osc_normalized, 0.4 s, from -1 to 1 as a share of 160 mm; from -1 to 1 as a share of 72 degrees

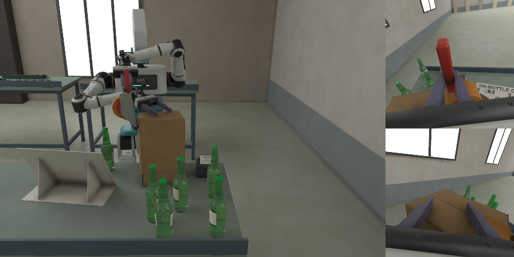R 484 121 1127, 75 62 -22, 64 -77 0, 88. L 537 -54 1268, 89 11 -44, 12 -99 0, 22. Base. Camera 2037 62 1592, -93 13 -34, 14 99 1

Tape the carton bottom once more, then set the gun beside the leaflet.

[0.000, 0.000, 0.000, 0.000, 0.000, 0.000, -0.37, -0.016, 0.109, 0.213, -0.054, -0.006, 0.002, 1.00, 0.000, 0.000, 0.000]
